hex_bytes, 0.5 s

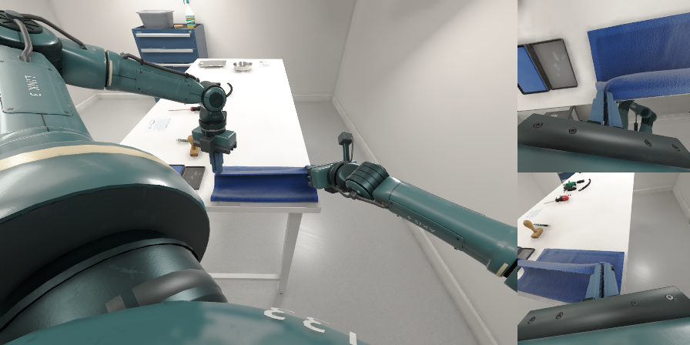R 153 391 457, -27 53 80, 95 0 32, 4. L -122 402 472, -3 99 -11, 93 -1 -37, 4. Camera 1306, 0 66 75, 100 0 0

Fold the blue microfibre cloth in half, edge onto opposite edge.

72A8629B480F8BB7F0FCF9487949E27FF7A77CBFD0
